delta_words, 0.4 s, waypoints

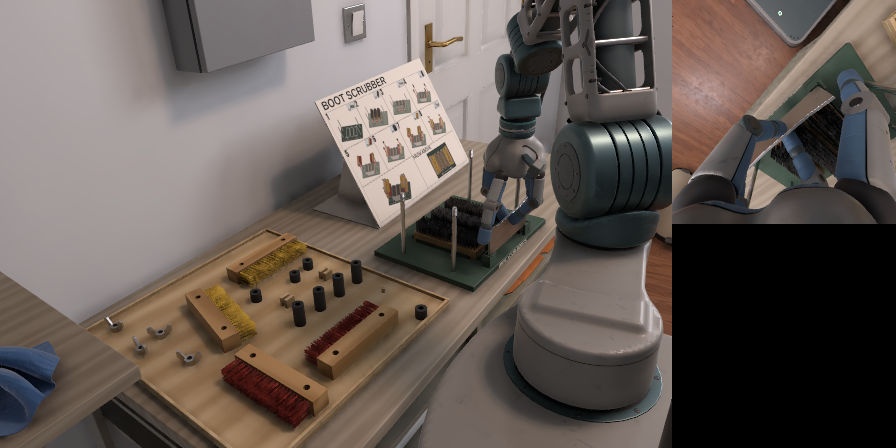R 283 499 916, -1 100 1, -75 -1 66, 0, tips 0 -8 156, 97 0 156, 0 9 157, -97 0 156. Base. Camera 584, -4 47 88, 100 8 0

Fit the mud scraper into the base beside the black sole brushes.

R down 2 tipaway 0 open 1t500513493i500500500m500479486r500500500
